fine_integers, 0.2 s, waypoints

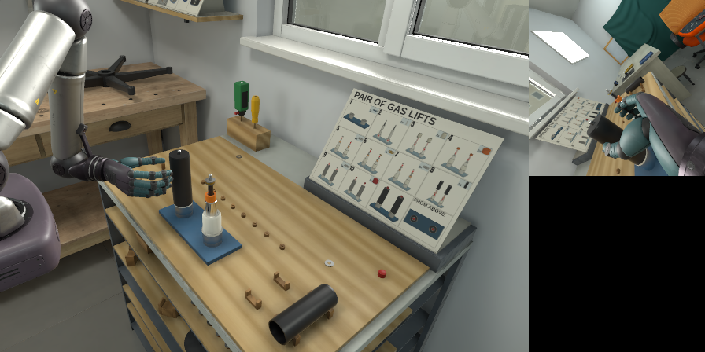R 416 49 177, 97 -25 -5, -25 -97 1, 61, tips 15 9 125, 21 85 126, 4 85 126, -13 85 122, -28 87 109. Base. Camera 101 -680 629, 57 64 -52, 77 -64 5
41570,4913,17698,21465,-2621,20314,6080,1504,897,12466,2068,8497,12563,385,8456,12564,-1284,8517,12187,-2776,8739,10899,0,0,0

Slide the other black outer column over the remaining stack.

39323,1651,22556,23425,-2355,18383,6384,1505,717,12465,2145,8589,12562,385,8628,12565,-1282,8674,12186,-2765,8899,10897,-4,18,0
